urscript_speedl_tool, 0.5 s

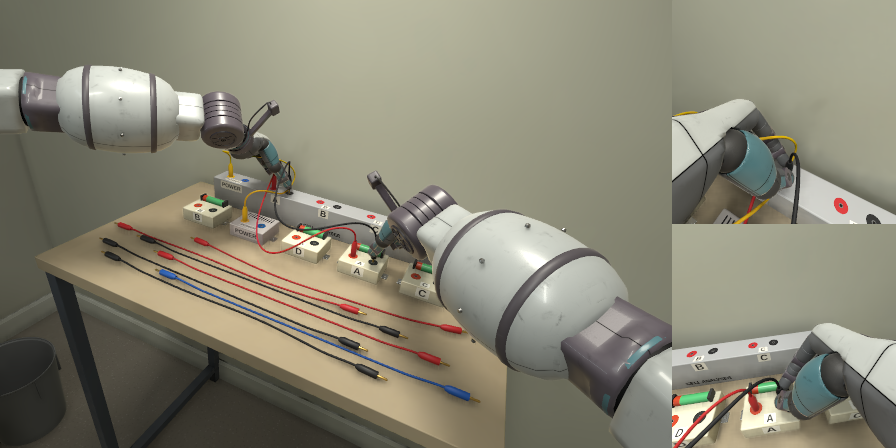R 132 406 662, -41 80 43, 71 -1 71, 0, tips 20 47 153, 24 74 155, 9 56 78. L -89 371 886, 59 80 13, 29 -6 -96, 0, tips 21 -46 153, 24 -72 154, 9 -56 78. Base. Camera 483, 5 48 88, 99 -11 0

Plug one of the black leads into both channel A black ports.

speedl(in_tool([-0.004, -0.001, 0.005, 0.00, 0.00, 0.00]), a=5) # right
rq_move(254) # right
set_thumb([0.001, 0.009, -0.005]) # right
set_index([0.001, -0.010, -0.004]) # right
set_middle([0.000, 0.000, 0.000]) # right
speedl(in_tool([-0.001, 0.002, 0.001, 0.10, 0.01, -0.12]), a=5) # left
rq_move(255) # left
set_thumb([0.001, -0.017, -0.007]) # left
set_index([0.002, 0.018, -0.006]) # left
set_middle([0.000, 0.000, 0.000]) # left
set_base([0.000, 0.000, 0.000])
